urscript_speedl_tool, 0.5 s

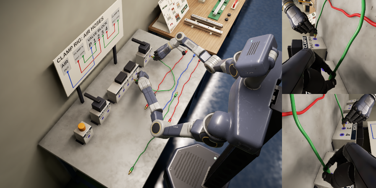R 137 1307 1239, -56 75 35, -52 1 -85, 2, tips 15 36 124, 15 61 125, 7 45 63, -10 43 56, -22 42 51. L 7 1304 1016, -55 75 37, -55 0 -83, 3, tips 15 -34 124, 16 -59 126, 7 -45 63, -10 -43 56, -22 -42 51. Base. Camera 1357, 2 82 57, 100 -2 0

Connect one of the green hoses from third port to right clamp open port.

speedl(in_tool([-0.002, 0.003, 0.000, 0.00, 0.00, 0.00]), a=5) # right
rq_move(255) # right
set_thumb([0.000, 0.000, 0.000]) # right
set_index([0.000, 0.000, 0.000]) # right
set_middle([0.000, 0.000, 0.000]) # right
set_ring([0.000, 0.000, 0.000]) # right
set_little([0.000, 0.000, 0.000]) # right
speedl(in_tool([0.001, 0.002, 0.002, 0.00, 0.00, 0.00]), a=5) # left
rq_move(255) # left
set_thumb([0.000, 0.000, 0.000]) # left
set_index([0.000, 0.000, 0.000]) # left
set_middle([0.000, 0.000, 0.000]) # left
set_ring([0.000, 0.000, 0.000]) # left
set_little([0.000, 0.000, 0.000]) # left
set_base([0.000, 0.000, 0.000])
